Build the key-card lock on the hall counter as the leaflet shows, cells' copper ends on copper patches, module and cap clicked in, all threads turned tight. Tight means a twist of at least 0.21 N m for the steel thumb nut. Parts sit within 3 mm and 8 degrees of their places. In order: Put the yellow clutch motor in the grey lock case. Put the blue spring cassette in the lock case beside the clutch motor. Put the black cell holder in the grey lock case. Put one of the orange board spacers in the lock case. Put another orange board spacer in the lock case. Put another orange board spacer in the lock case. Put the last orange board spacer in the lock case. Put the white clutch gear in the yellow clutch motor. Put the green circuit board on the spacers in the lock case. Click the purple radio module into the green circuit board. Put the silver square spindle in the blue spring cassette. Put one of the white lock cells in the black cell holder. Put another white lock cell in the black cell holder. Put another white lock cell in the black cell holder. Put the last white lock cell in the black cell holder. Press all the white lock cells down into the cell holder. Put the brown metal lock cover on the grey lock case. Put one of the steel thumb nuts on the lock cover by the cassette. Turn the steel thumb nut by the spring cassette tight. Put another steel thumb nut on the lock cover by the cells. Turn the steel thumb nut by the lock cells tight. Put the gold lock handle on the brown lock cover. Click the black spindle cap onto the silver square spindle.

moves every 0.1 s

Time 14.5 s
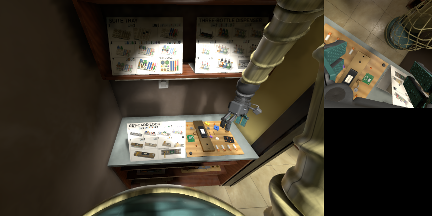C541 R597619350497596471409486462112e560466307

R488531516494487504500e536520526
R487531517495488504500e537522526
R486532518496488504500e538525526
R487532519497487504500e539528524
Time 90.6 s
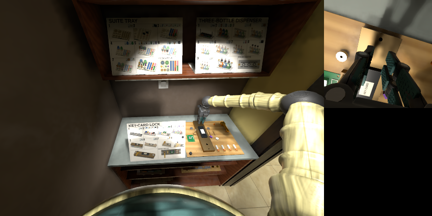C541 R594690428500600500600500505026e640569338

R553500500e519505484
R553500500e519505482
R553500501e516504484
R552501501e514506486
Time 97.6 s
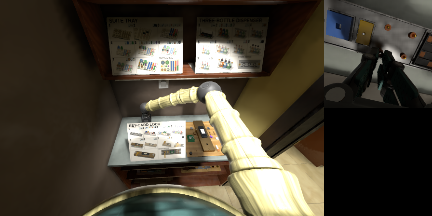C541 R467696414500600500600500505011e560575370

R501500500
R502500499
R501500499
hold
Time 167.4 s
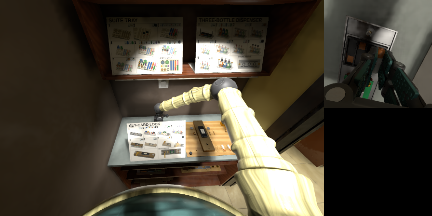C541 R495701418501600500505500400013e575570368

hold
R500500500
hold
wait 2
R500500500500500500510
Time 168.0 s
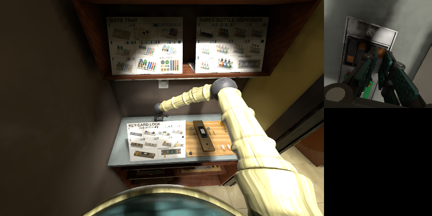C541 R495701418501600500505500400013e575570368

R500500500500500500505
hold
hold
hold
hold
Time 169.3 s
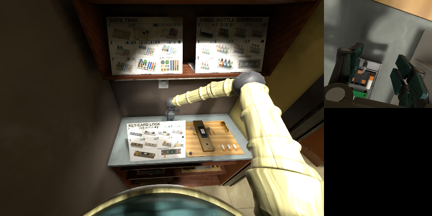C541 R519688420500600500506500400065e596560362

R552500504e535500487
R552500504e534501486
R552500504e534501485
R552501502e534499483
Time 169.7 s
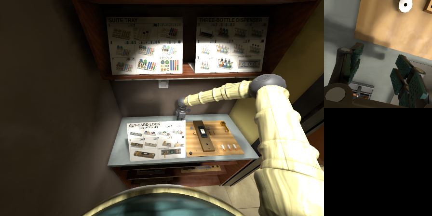C541 R544689422500600500505500400065e612560356

R551501497e533499482
R551501491500499499500e535498479
R549500485e536498477
R547500479
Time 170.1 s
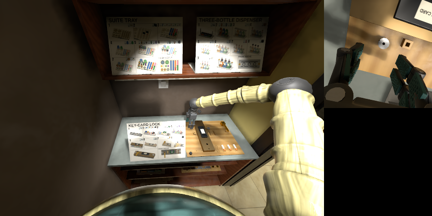C541 R566689418500600500506500400065e627559347

R544500473
R541500468e536495470
R539500465e537497467
R538500464e535497466
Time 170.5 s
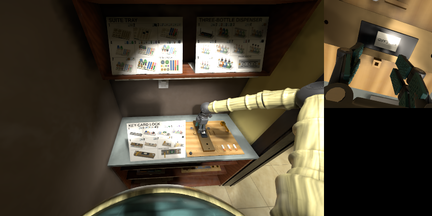C541 R585689404500600500506500400065e643557334

R537500464e534499465
R537501463
R537500463
R537500463
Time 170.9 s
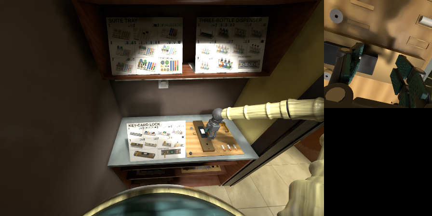C541 R601690388500600500506500400065e658557317

R536500463e531507455
R536501463
R536503464
R533506468
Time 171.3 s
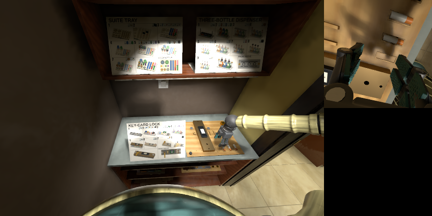C541 R617691372500600500506500400065e671560296

R522513478
R510517489e505510492
R503512497e501506500
Re500501501
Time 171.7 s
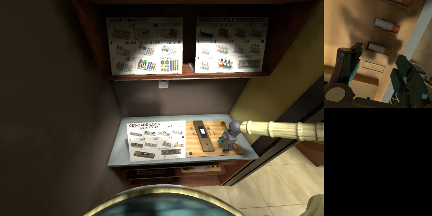C541 R622696368500600500506500400065e675564289

hold
hold
R499507500
R500514501500501500500
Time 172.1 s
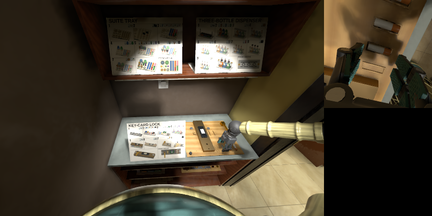C541 R622699368500600500506500400065e675564291

R500516501
R499513500
R499507499
hold
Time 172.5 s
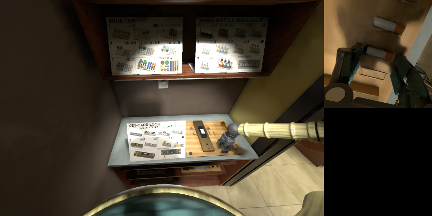C541 R622703368500600500505500400065e673565294

hold
R500499500500500500476
hold
hold
hold
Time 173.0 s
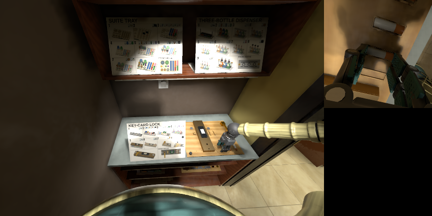C541 R622703368500600500505500400049e673565294

hold
hold
R498486500
R495472503500501500500
R486465512500505500500e500491497
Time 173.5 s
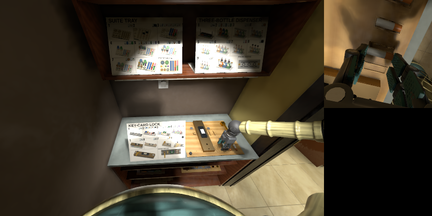C541 R621695369500600500503500400049e674564291

R476467522500510500500
R468479532500513500500
R462490538500515500500
R461498538499515500500e468492552
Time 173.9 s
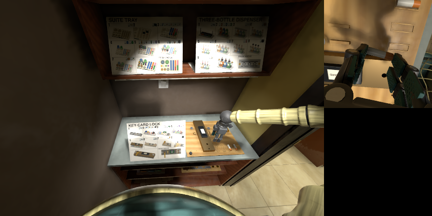C541 R607687383500600500483500401049e667557304

R461499538500515500500e468496548
R462500537501516500500e467497544
R461499538501516500500e466497541
R461499538501516500500e465500539
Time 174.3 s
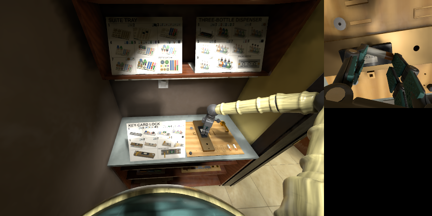C541 R590687400500600499460499408049e651555325

R461499539501516500500e464500537
R461500538500515500500e463502535
R461499538500515500500e462503533
R460499535501516500500e463505530
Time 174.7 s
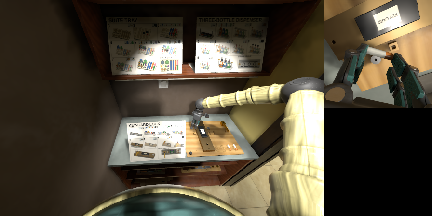C541 R573688417500600499439499420049e634556341

R458499533501517500500e462505528
R455499528501517500500e461504526
R451499522501517500500e460502524
R448499516501517500500e460502522
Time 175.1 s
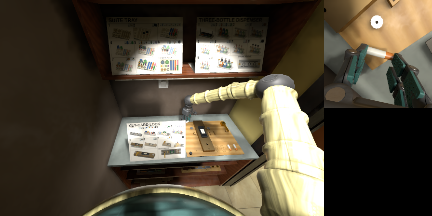C541 R552688428500600499421500439049e617558353

R447499510501516500500
R446500503500516500500
R446499498500516500500e462498515
R446499496501516500500e464499513
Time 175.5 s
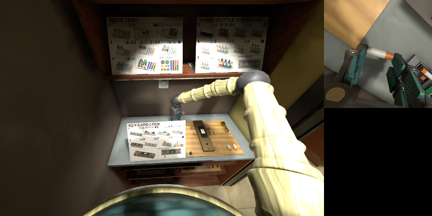C541 R529687429501600499408501460049e599558361

R446500496501516501500
R445499496500516501500
R446500496500515500500e459501510
R448505496500515500500e460506509
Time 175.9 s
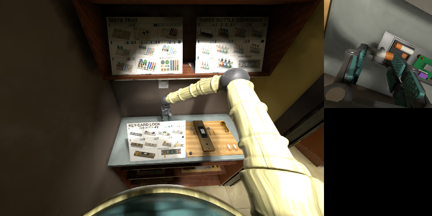C541 R506688427501600500401501483049e582557366

R454511496500514500500e461509508
R470516498500509500500
R485520499
R496515499501501501500
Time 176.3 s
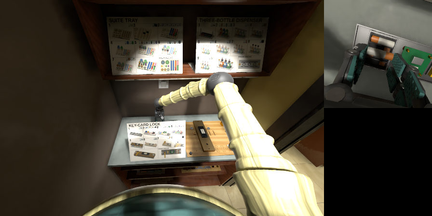C541 R494695426501600499400501495049e568562368

hold
hold
hold
hold
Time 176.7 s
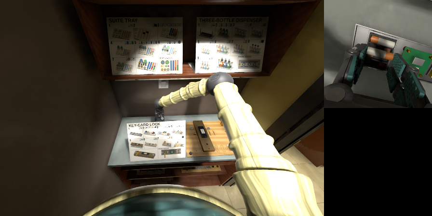C541 R494696427500600500400500495049e568563369

R501501500
R501502499
R501504499
R500505499
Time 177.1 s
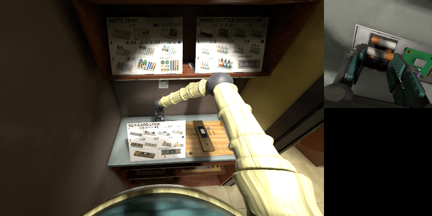C541 R495697426500600500400500495049e568563369

R500505500
R499505500
R499505499
R500505499
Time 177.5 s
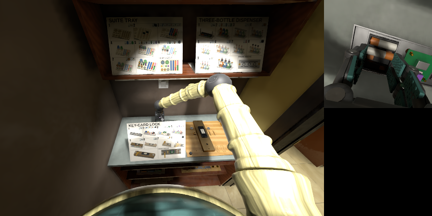C541 R495700426500600500400500495049e567565369

R500504500
R500504500
R500504500
R500504500e501507501
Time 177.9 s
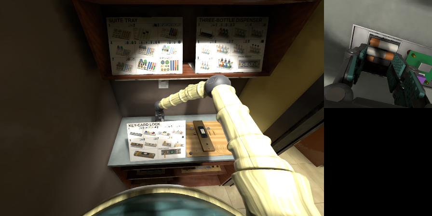C541 R495701426500600500400500495049e567566369

R500503500
hold
hold
R500501500
R500499500500500500510
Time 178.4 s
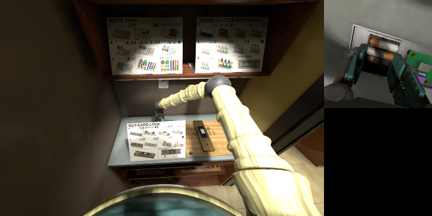C541 R495701426500600500400500495049e568567369

R500499500500500500506
hold
hold
hold
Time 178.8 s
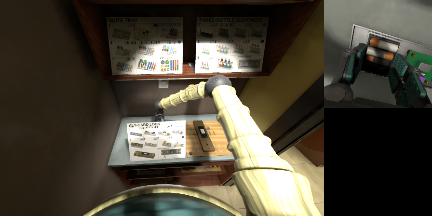C541 R495701426500600500400500495055e568567369

hold
hold
R499486500
R502471500500500500509
R514465503500503500500e518476495
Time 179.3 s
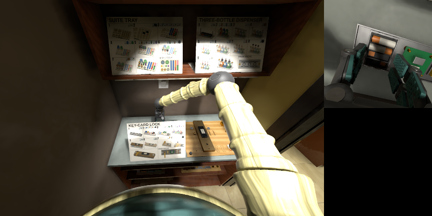C541 R496693426500600500400500495062e569562368

R528470504500507500500e528479493
R543482509499511500500e531486493
R552495511499513500500e533494493
R555502511500514500500e534500493
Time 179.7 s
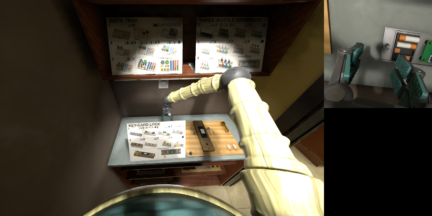C541 R515687430500600500401500512064e582556365

R554502511500514500500e532499492
R554501510500514500500e530500492
R554501509500513500500e530500491
R555502506500514500500e531499489
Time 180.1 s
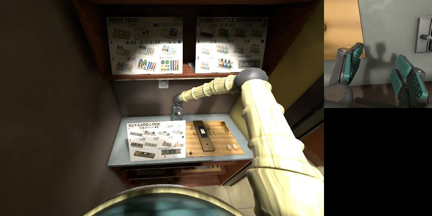C541 R539688435500600500405500533064e596555362

R555501501500514499500e531497488
R554501493500514499500e531495487
R553502486500515500500e533492484
R550502479500514500500e535491481
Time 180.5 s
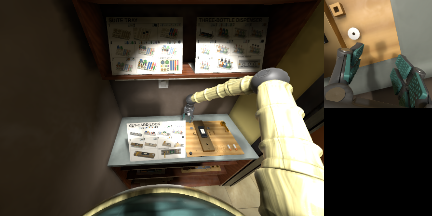C541 R562689431500600500415500553064e610553355

R549501475500514500500e534489480
R547501471500514500500e533487478
R545500470500514499500e532488477
R545501468499513499500
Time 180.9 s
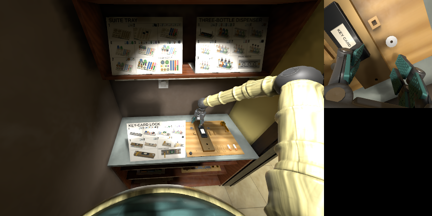C541 R583689419500600500428500569064e625548346

R545501469499513500500
R546501469500514500500e530491474
R545502468500514500500e531493472
R544502468499513500500e529495472
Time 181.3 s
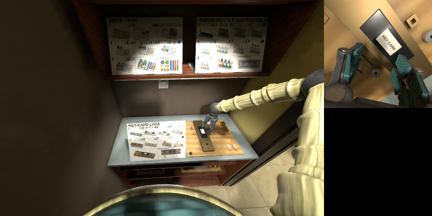C541 R603690405499600500444499583064e639544334

R545501469499513499500e528495471
R545501469499513499500e528496469
R545501468499514500500e527497468
R546501469500514500500e526498467
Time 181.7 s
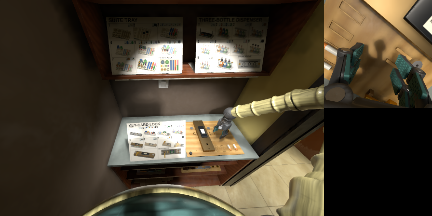C541 R624691391499600500462500593064e652542320

R545501469500513499500e526499466
R545501469499513499500e525501465
R544501469499513500500e523501465
R544502469500513500500e522503464
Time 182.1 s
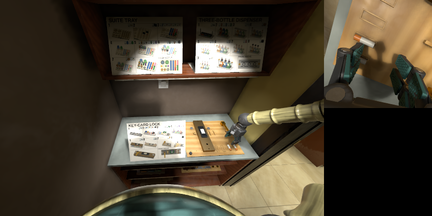C541 R644692378499600500481500598064e663543304

R542503471500513499500e519503466
R530508479499509499500
R517513488499505499500
R507510496
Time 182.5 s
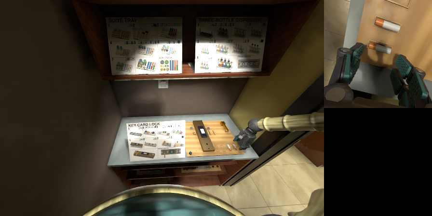C541 R655696370500600499494501600064e668545294

hold
hold
hold
hold
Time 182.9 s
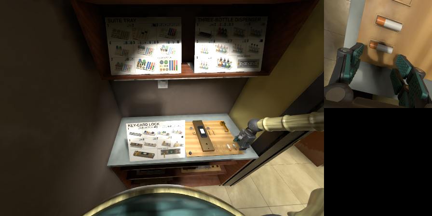C541 R654696370500600499493501600064e667545295

hold
R498500500
R498500500
hold
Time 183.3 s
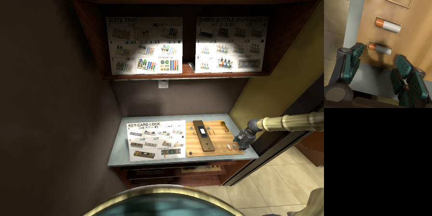C541 R655696370500600499493501600064e669545295

hold
hold
R501507500500501501500
R501514499e501510504
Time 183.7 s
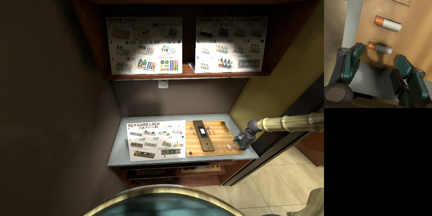C541 R655698370499600499494501600064e668546295

R500516499501501500500e500510506
R499513500e499509507
R499507500e500506503
hold
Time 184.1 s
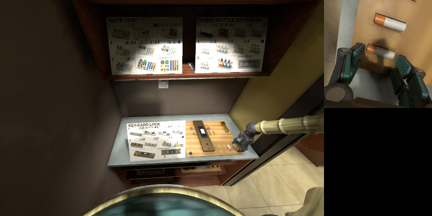C541 R656703370499600500495500600064e669550298

hold
hold
hold
hold
R500499499
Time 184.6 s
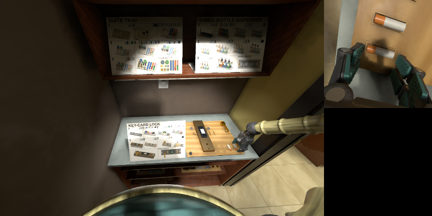C541 R656703370499600500495500600064e669550297

R500499498
hold
hold
hold
R499499500500500500476
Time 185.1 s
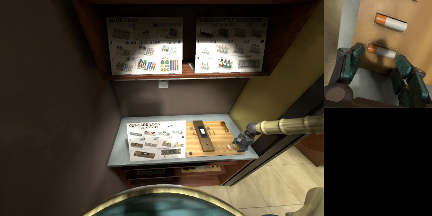C541 R656703370499600500495500600064e669550297

hold
hold
hold
hold
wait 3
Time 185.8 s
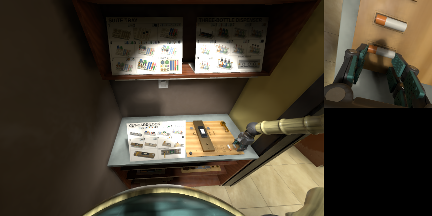C541 R656703370499600500495500600049e669550297

R499487501
R496474503500499500500
R485466510499496500500e497482496
R473467518499492500500e492484507
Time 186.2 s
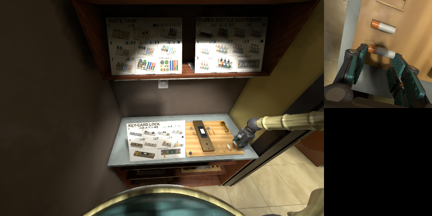C541 R651693373499600500491500600049e668545295

R464479527499489499500e485489522
R458491532500488499500e480495533
R456498533500487500500e479501536
R456498533500487501500e479504535
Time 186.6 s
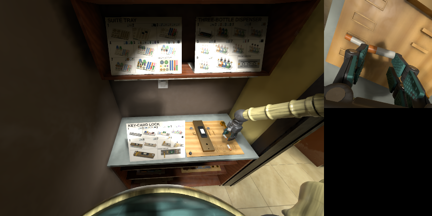C541 R634689386500600499472501596049e659541308

R458499531501487501500e478504533
R459500532501487500500e477505532
R460500533501487500500
R460500533500487501500
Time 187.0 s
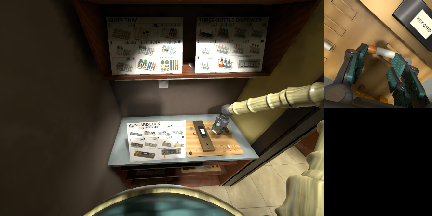C541 R616689400500600499454501589049e649543323

R458499532500487501500e474507530
R457498532501487500500e474507528
R457498532501487500500e472508528
R458499532501488500500e472510527
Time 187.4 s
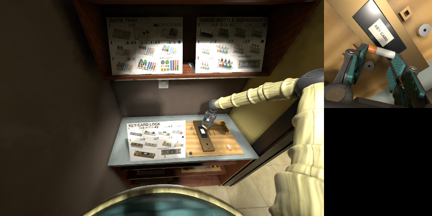C541 R598688415500600499437501578049e637546336

R458500533501488500500e471511526
R458499532500487500500e470511525
R456499529500487500500e470511523
R454499526501487500500e469510522
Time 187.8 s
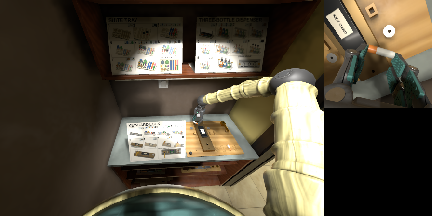C541 R579688428500600499423501564049e624551347

R452499521501486500500e469508520
R451499517501486501500e470507518
R449499512501487501500e471506516
R448499506500487500500e470505515
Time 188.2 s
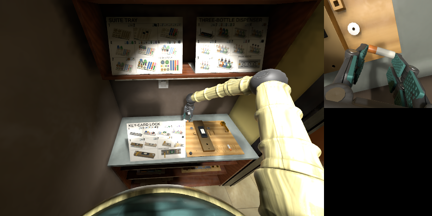C541 R557688435500600499412500547049e610554356

R447498502500487500500e469502514
R446499499500487500500e470502512
R447499497501487500500e470503512
R448500497501487500500e471503510
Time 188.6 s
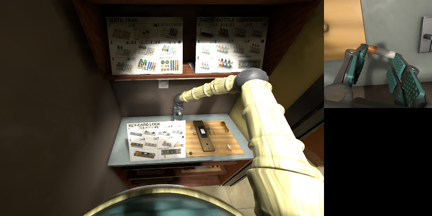C541 R534688434500600500404500529049e596556361

R447499498500487501500e469504510
R447499497500487500500e467505510
R447499497500487500500e467506509
R448501497500487500500e466507508
